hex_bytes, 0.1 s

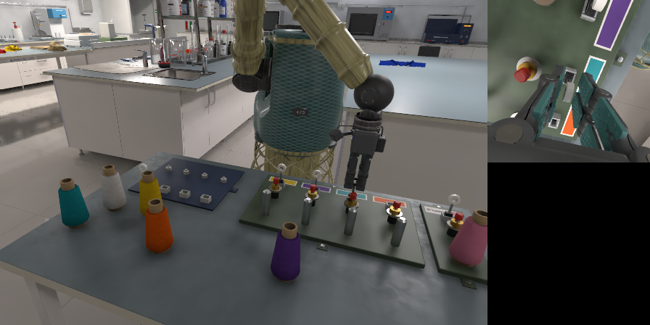R 307 378 704, 0 100 -1, 34 1 94, 22. Camera 455, 1 43 90, 100 -3 0

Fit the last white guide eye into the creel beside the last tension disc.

802800800800800801CE9
